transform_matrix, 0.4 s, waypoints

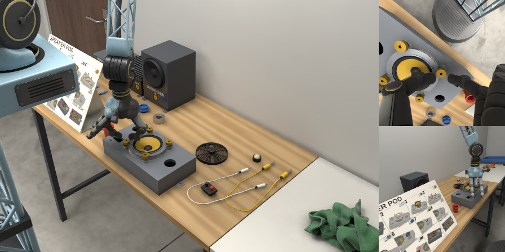R 391 85 114, -1 0 -100, -64 77 1, 24, tips 0 -25 158, 30 123 159, 0 22 160, -30 125 157. Base. Camera -168 -977 996, 51 64 -58, 78 -62 0
matrix: -0.769 -0.639 -0.012 0.391 -0.639 0.769 0.000 0.085 0.009 0.008 -1.000 0.114; gripper: 0.024; thumb: 0.000 -0.025 0.158; index: 0.030 0.123 0.159; middle: 0.000 0.022 0.160; ring: -0.030 0.125 0.157
base: 0.000 0.000 0.000

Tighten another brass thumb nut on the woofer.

matrix: -0.774 -0.633 -0.012 0.392 -0.633 0.774 -0.002 0.085 0.010 0.006 -1.000 0.101; gripper: 0.021; thumb: 0.000 -0.023 0.158; index: 0.030 0.125 0.157; middle: 0.000 0.020 0.160
